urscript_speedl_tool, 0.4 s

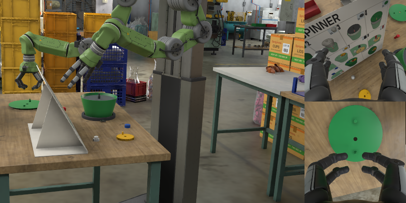R -616 492 2200, 0 100 -1, -100 0 0, 30, tips 18 -23 131, 18 23 130, -18 23 130, -18 -23 130. L -295 334 1701, -57 81 11, 23 4 97, 126, tips 18 74 147, 18 -74 147, -18 -74 147, -18 74 147. Base. Camera 572, 1 23 97, 100 -5 0

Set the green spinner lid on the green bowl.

speedl(in_tool([-0.027, -0.001, 0.054, 0.00, 0.00, 0.02]), a=5) # right
rq_move(218) # right
set_thumb([0.000, 0.016, -0.003]) # right
set_index([0.000, -0.010, 0.000]) # right
set_middle([0.000, -0.011, 0.001]) # right
set_ring([0.000, 0.012, 0.000]) # right
speedl(in_tool([0.000, 0.001, -0.001, 0.00, 0.00, 0.00]), a=5) # left
rq_move(0) # left
set_thumb([0.000, 0.000, 0.000]) # left
set_index([0.000, 0.000, 0.000]) # left
set_middle([0.000, 0.000, 0.000]) # left
set_ring([0.000, 0.000, 0.000]) # left
set_base([0.000, 0.000, 0.000])
